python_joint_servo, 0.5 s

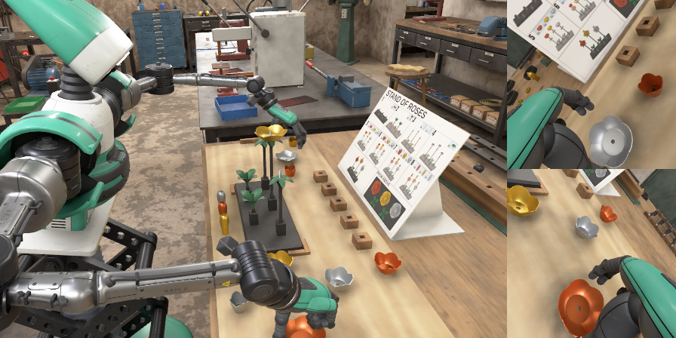R joints 91 94 -90 106 102 -45 -24, 483 -408 45, 1 0 -100, 87 49 1, 87, tips 15 -4 124, 24 97 125, 6 98 125, -10 41 66, -21 39 59. L joints 98 70 -90 89 93 -49 -8, 601 345 76, 0 0 -100, -90 43 0, 86, tips 15 3 124, 24 -97 125, 7 -98 125, -10 -41 66, -22 -39 60. Torso joints 188. Base. Camera 360 -895 598, 9 89 -44, 99 -12 -4
right.servo_j([1.594, 1.635, -1.579, 1.852, 1.782, -0.778, -0.420])
right.gripper.move(0.087)
right.move_thumb(0.015, -0.004, 0.124)
right.move_index(0.024, 0.097, 0.125)
right.move_middle(0.006, 0.098, 0.125)
right.move_ring(-0.010, 0.041, 0.066)
right.move_little(-0.021, 0.039, 0.059)
left.servo_j([1.703, 1.221, -1.573, 1.562, 1.628, -0.863, -0.132])
left.gripper.move(0.086)
left.move_thumb(0.015, 0.003, 0.124)
left.move_index(0.024, -0.097, 0.125)
left.move_middle(0.007, -0.098, 0.125)
left.move_ring(-0.010, -0.041, 0.066)
left.move_little(-0.022, -0.039, 0.060)
torso.move(0.188)
base.move(0.000, 0.000, 0.000)

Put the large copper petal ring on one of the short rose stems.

right.servo_j([1.572, 1.625, -1.595, 1.841, 1.779, -0.743, -0.429])
right.gripper.move(0.086)
right.move_thumb(0.015, -0.003, 0.124)
right.move_ring(-0.010, 0.041, 0.065)
left.move_thumb(0.015, 0.004, 0.124)
left.move_index(0.023, -0.098, 0.125)
left.move_ring(-0.010, -0.041, 0.065)
left.move_little(-0.021, -0.039, 0.060)
